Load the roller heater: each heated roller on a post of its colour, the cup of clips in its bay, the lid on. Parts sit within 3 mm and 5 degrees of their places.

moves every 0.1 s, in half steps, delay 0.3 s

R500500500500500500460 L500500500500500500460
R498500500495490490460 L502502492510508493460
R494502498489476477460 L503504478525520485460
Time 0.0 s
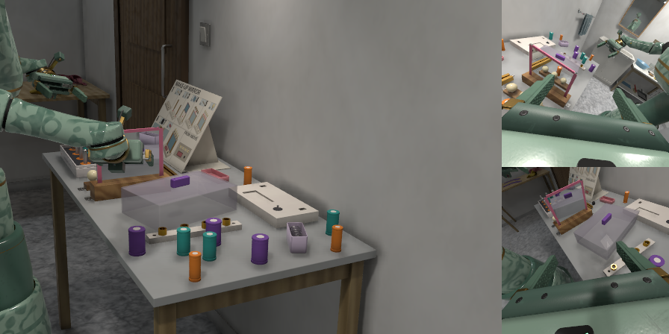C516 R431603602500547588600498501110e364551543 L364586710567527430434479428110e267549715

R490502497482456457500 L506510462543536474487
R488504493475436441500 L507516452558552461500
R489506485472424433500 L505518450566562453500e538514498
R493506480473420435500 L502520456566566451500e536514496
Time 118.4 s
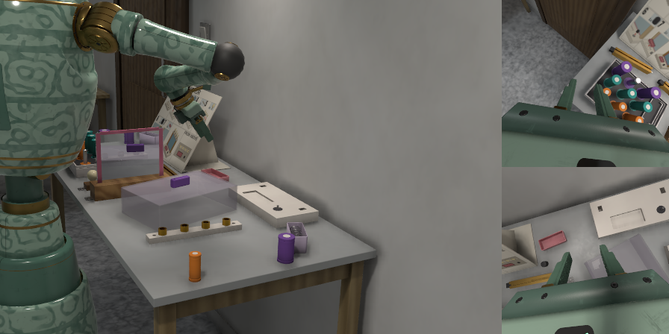C516 R473612701549584523542501409053e488543633 L323609800534578553584500446034e250530739

R557500399498532498500
R553500395500532498500
R548500393500532498500
R547500393500530498500
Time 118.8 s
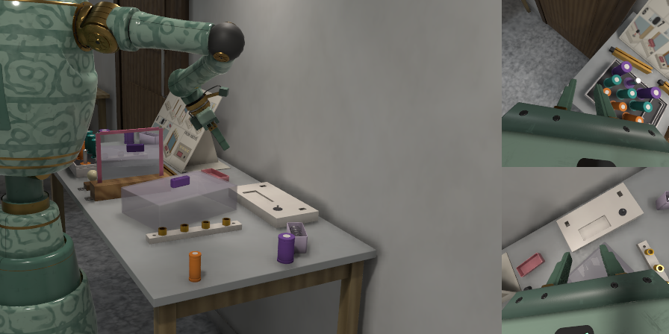C516 R487612681553584510519500402053e487530619 L323609800534578553584500446034e250530739

R547500395500530500500e476448463
R547500395500528500500e474454465
R547500393500528498500
R547500393498528498500
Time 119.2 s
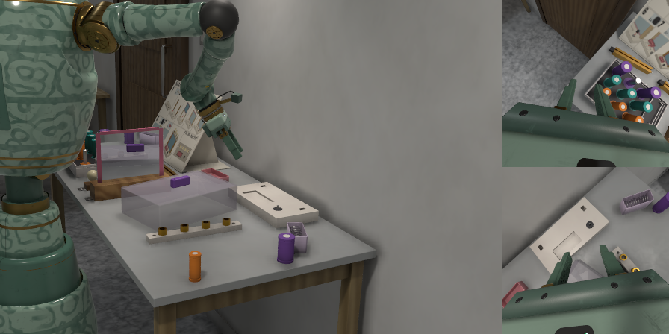C516 R499613658555583498495501400053e484516610 L323609800534578553584500446034e250530739

R545500396498528498500
R545502396500526498500
R545502394500526498500
R545506398498524500500e491492488
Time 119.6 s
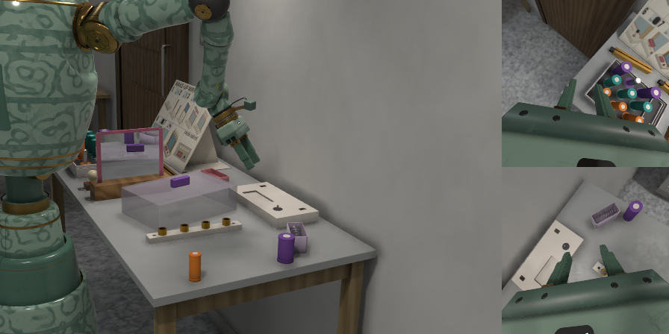C516 R509614635554583486474500403053e478507603 L323609800534578553584500446034e250530739

R545512398498524500500
R543524400500522498500
R539534404500522498500
R534550420500520498500
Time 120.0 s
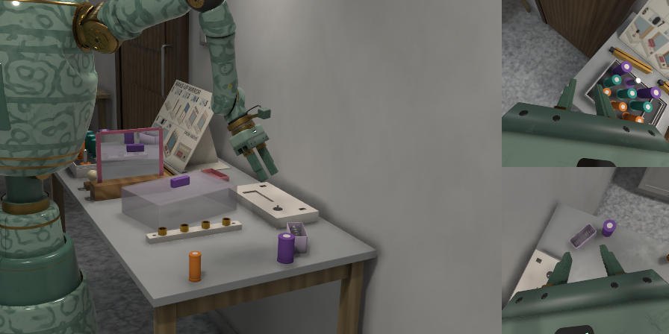C516 R519615613551583475456500410053e476503601 L323609800534578553584500446034e250530739

R527558439498518498500
R514540467
R503514490500504500500
hold
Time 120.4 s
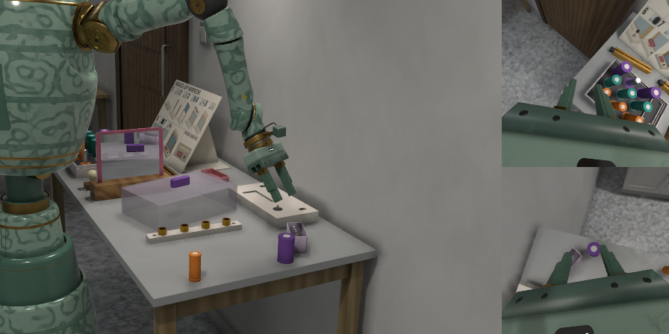C516 R528623592547582467442501418053e479509602 L323609800534578553584500446034e250530739

hold
hold
hold
R500518496498504500500
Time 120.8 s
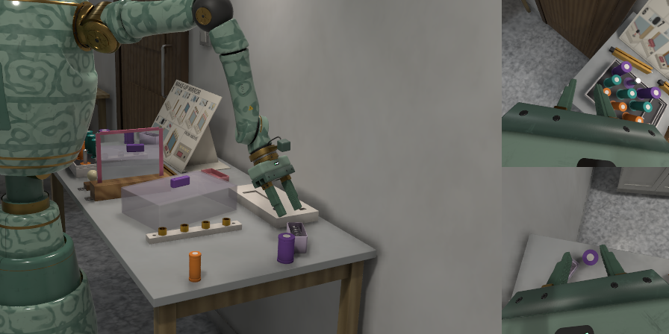C516 R530628588545582465438501422053e481514604 L323609800534578553584500447034e250530739

R502532494498506500500
R502524496500504500500
hold
hold
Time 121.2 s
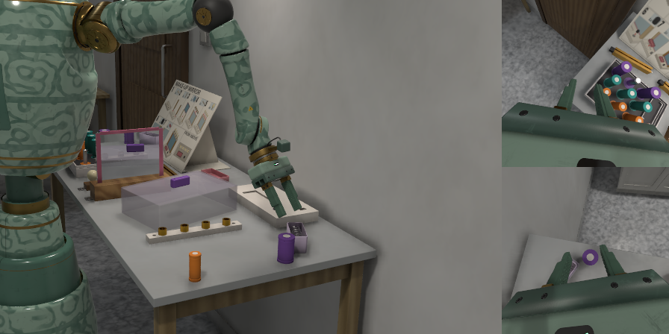C516 R530629588545582464437500422053e481515605 L323609800534578553584500446034e250530739

hold
R502520498
R502544496
R500560496
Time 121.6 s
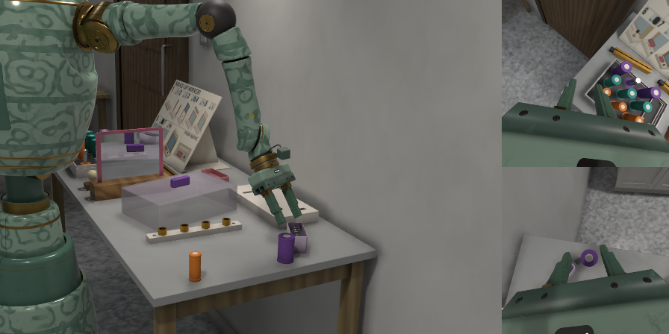C516 R530632587544582463436500423053e483518606 L323609800534578553584500446034e250530739

R500564496
R500554498
R500536500500500500496
R500518500
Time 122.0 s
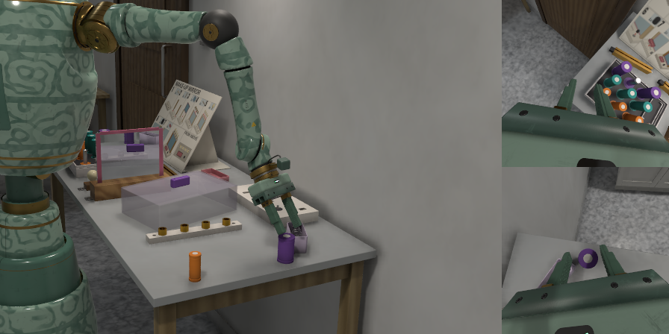C516 R530640587544582463436500423053e485526610 L323609800534578553584500446034e250530739

R500508498
hold
hold
R500500500500500500486
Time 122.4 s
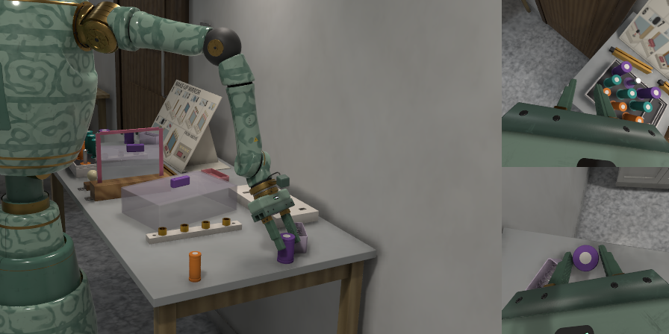C516 R530649587544582463436500423049e486534615 L323609800534578553584500446034e250530739

hold
hold
hold
R498496500500500500493
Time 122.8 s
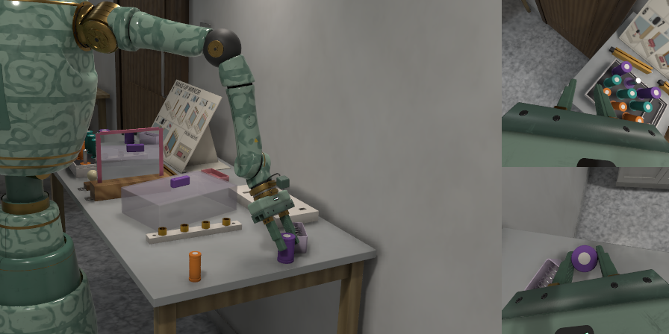C516 R530650587544582463436500423040e486535615 L323609800534578553584500447034e250530739

R498474500500500500504
R498446504500496500500
R491424520500486500500
R482416545500476500500
R474426571500468500500
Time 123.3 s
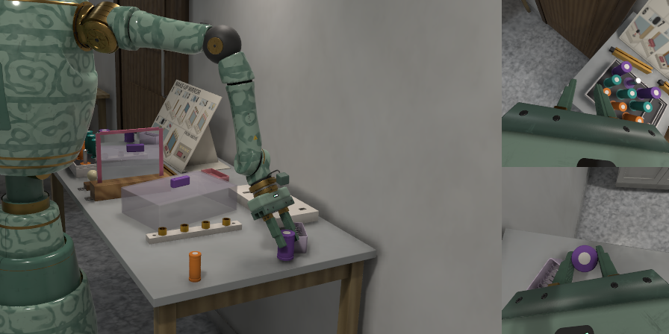C516 R530646587544582463436500423040e486533614 L323609800534578553584500446034e250530739

R467444590500466500500e476448469
R463462600500466500500e483468479
R459474606500466500500e491482490
R459482606500464502500e498494500
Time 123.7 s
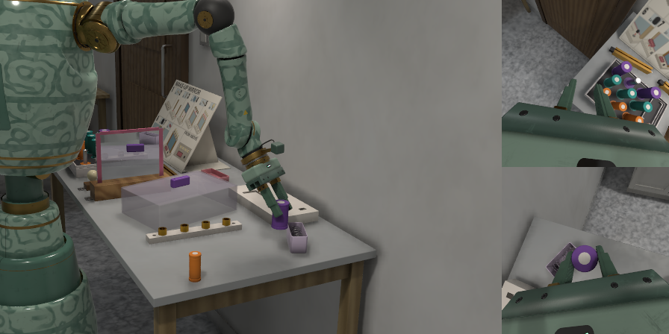C516 R525630598550582472451500413040e482516605 L323609800534578553585500447034e250530739

R458486608500464502500e502502504
R458490608502464500500e506510508
R458492608502462500500e509516510
R460492608500462500500
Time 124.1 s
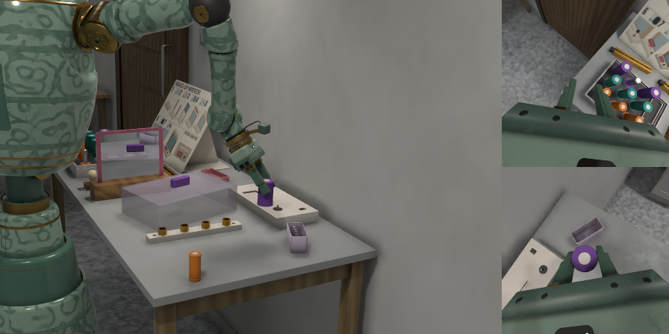C516 R517624621555582485475499403040e479511603 L323610800534578553584500447034e250530739

R458490610500464500500
R456490608500464502500
R456490608500462502500
R458490608502462500500
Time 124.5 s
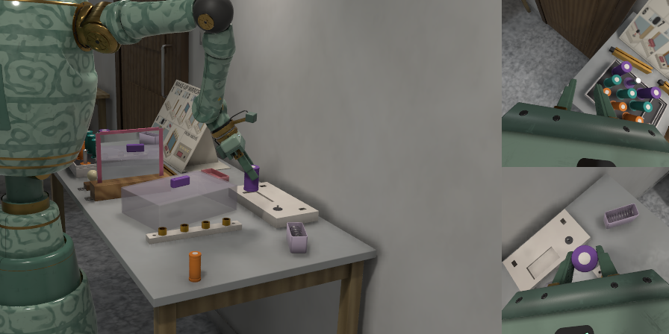C516 R508622644558582501503500400040e481514605 L323609800534578553584500447034e250530739

R458490608502462500500
R456490608500462502500
R456490608500462502500
R455490606502464500500
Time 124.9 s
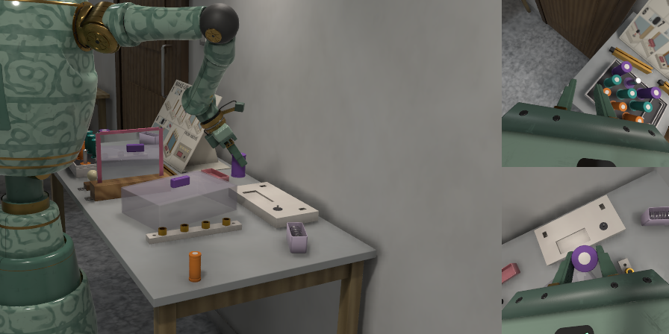C516 R498619668555582517530500405040e484520610 L323609800534578553585500447034e250530739

R452490607502464500500
R449490605500464500500
R445490605500464500500
R441492599502466502500
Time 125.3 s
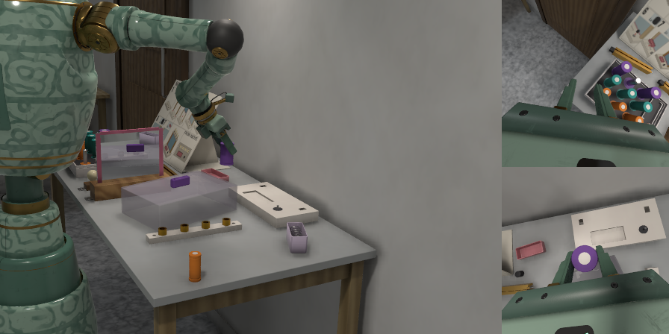C516 R488617691548582531555500416040e487530618 L323609800533578553585500447034e250530739

R435492596502466502500e499542564
R429494594500466500500e498540572
R427494590500468500500
R422496586500468502500
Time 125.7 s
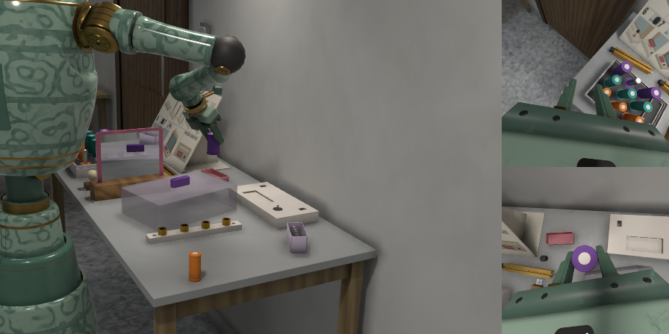C516 R476615713538582543575500434040e488540629 L323609800533578553585500447034e250530739

R418496582502468502500
R414496577502470500500
R410496575502470500500
R406500571500470502500
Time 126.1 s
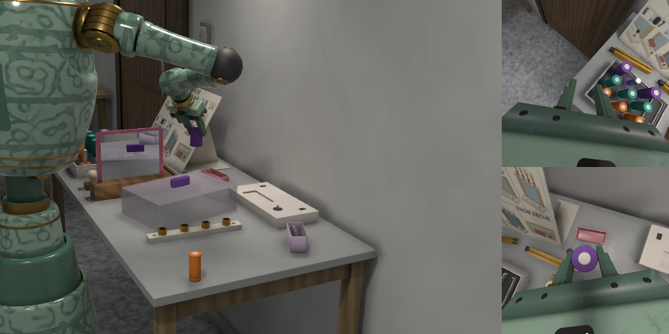C516 R459614732527582550589500454040e487549645 L323609800533578553585500447034e250531739

R405500567500472502500
R405500565500472500500
R403500563500472500500
R403500563502474502500
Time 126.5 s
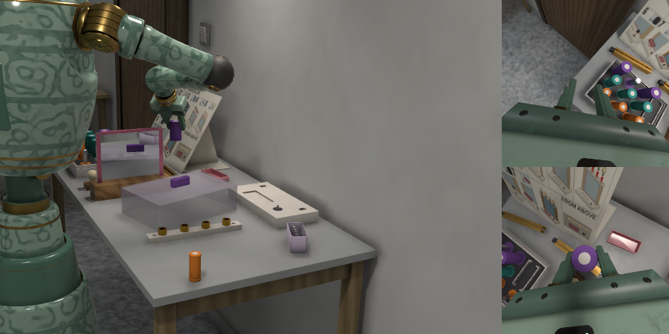C516 R440614748515582555597500475040e481557662 L323609800533578553585500447034e250531739

R403500563502474502500
R405498563500474500500
R405500563500476500500
R407500563502478502500
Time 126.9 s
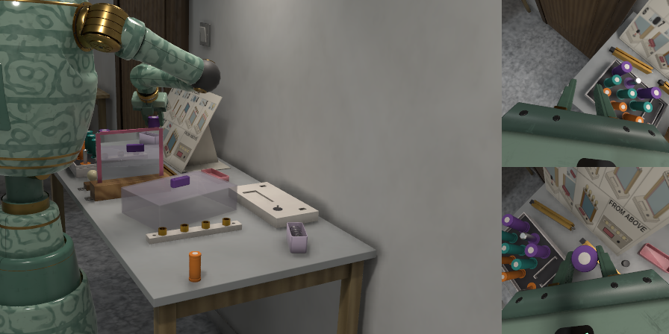C516 R419614762503582557600500494040e471561678 L323610800533578553585500447034e250531739

R407504563502478502500
R407506563500478500500
R407512561500478500500
R413520559502480502500
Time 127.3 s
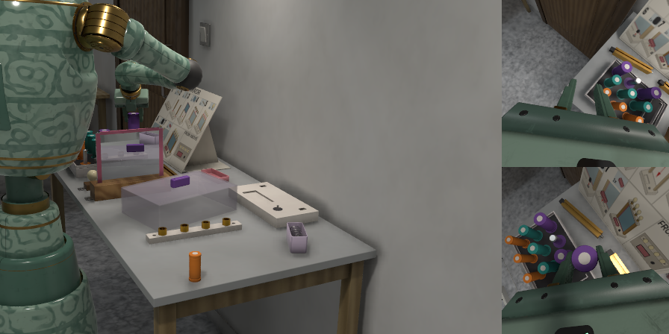C516 R398614776493582557599500512040e457562693 L323610800533578553585500447034e250531739

R425526552502482502500
R450532535502486502500
R475532515502492500500
R492522504500496500500
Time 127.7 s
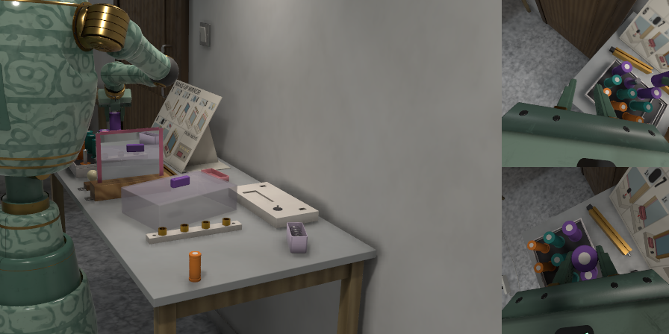C516 R378618789484582555596500528040e438562704 L323610800533578553585500447034e250531739

hold
hold
hold
hold
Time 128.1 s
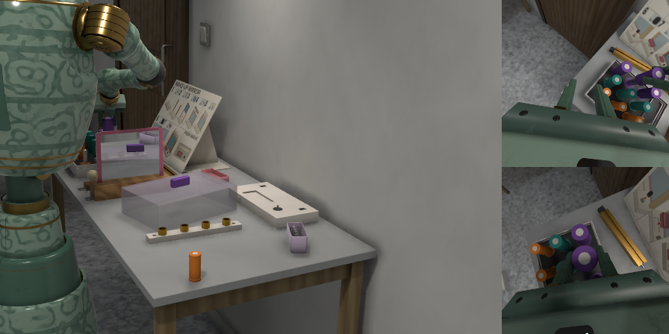C516 R373623792481582554594500534040e428563707 L323609800534578553584500447034e250531739

R502506500
R502512500
R502516498
R500518498
R500526498
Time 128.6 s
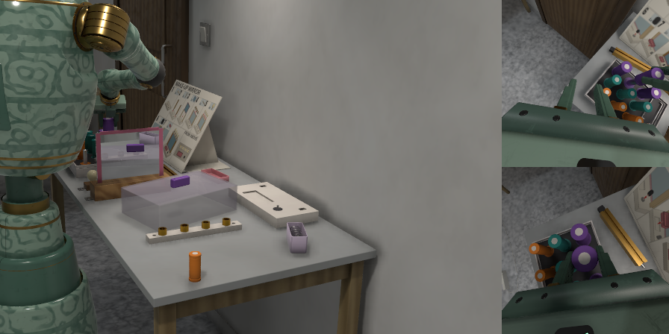C516 R373624792481582554594500534040e428564707 L323609800534578553584500447034e250531739

R502532500
R500538500
R500540498
R500532498
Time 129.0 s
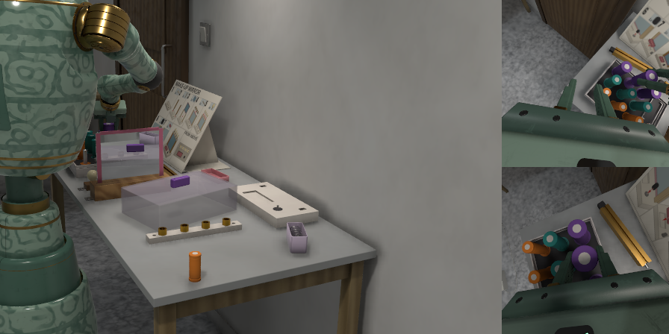C516 R373630792481582554594500534040e426565706 L323610800534578553584500447034e250531739

R500522498
R500512498
R500504500500500500510
R500502500500500500507
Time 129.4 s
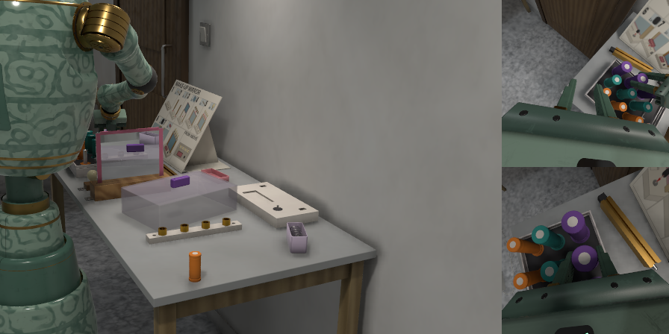C516 R373637792481582554594500534040e422568705 L323610800534578553584500447034e250531739

hold
hold
R500494498
R500472498
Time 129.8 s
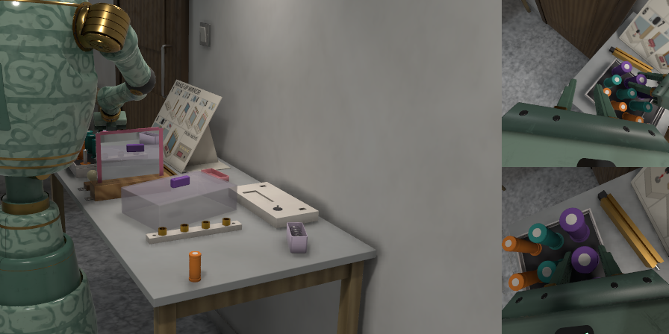C516 R373639792481582554594500534047e421569705 L323610800534578553584500447034e250531739

R504446498
R516430491500508500500
R531426480498516500513
R558438461496524498500
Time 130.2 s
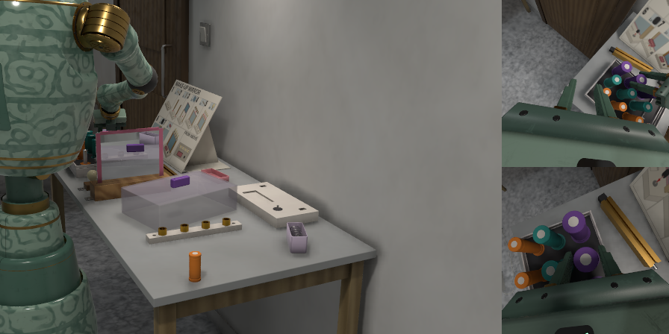C516 R373635792481582554594500533047e422568705 L323610800534578553584500446034e250531739

R581460444496528498500e587486473
R593478437496532498500
R597488435494534500500
R597496431494534500500
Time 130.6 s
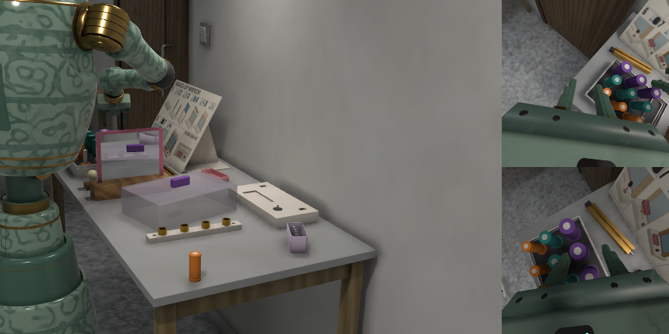C516 R382621786489583555598500521060e435564704 L323610800534578553584500446034e250531739

R599500431494534498500
R597502431494536500500
R599502431494536500500
R597502431494536500500
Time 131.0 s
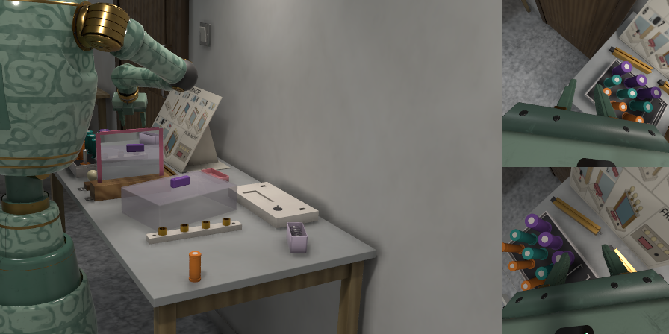C516 R403618773502584554600500497060e453563695 L323610800534578553584500446034e250530739

R597502431494538500500
R596504429496538500500
R598504429496538500500
R598502427496538500500
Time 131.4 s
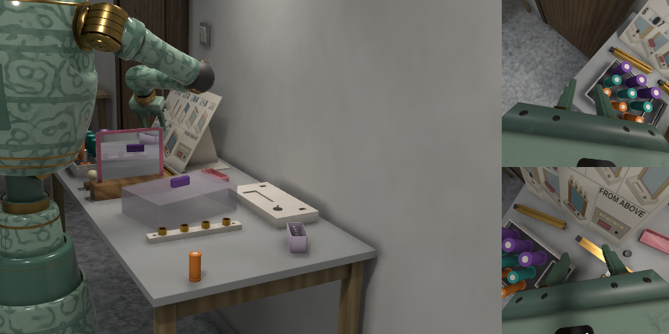C516 R424619758515586549596501471060e466562683 L323610800534578553584500446034e250530739

R594502429496538500500
R590504425496538502500
R588504417496538502500
R581502412496538500500
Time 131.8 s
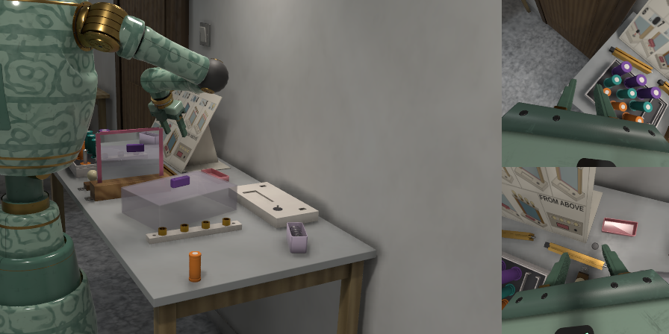C516 R445619743526587541584501445060e477559668 L323609800534578553584500446034e250530739

R573504406496538500500
R563504403498538500500
R555504399498538500500
R547506393498538500500
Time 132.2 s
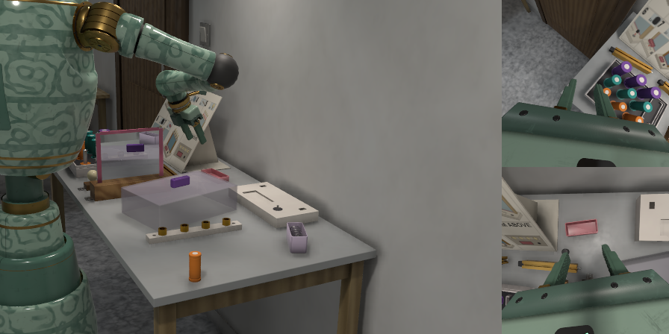C516 R463620726535588531565500424060e484554653 L323609800534578553584500446034e250530739

R538506388498538500500
R528506386500538500500
R520508385500536500500
R512508385498536500500
